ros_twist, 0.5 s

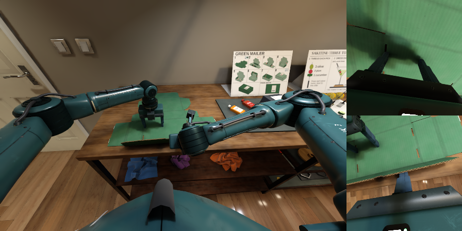R 400 -63 56, 58 1 -81, 2 -100 0, 0. L 542 69 15, 1 0 -100, 3 -100 0, 80. Base. Camera 110 -6 455, 75 -5 -66, -7 -100 0

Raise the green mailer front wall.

right_twist: {linear: {x: 0.088, y: -0.011, z: -0.039}, angular: {x: 0.01, y: 0.04, z: 0.00}}
right_gripper: {position: 0.000}
left_twist: {linear: {x: 0.000, y: 0.000, z: 0.000}, angular: {x: 0.00, y: 0.00, z: 0.00}}
left_gripper: {position: 0.080}
cmd_vel: {linear: {x: 0.000, y: 0.000}, angular: {z: 0.000}}
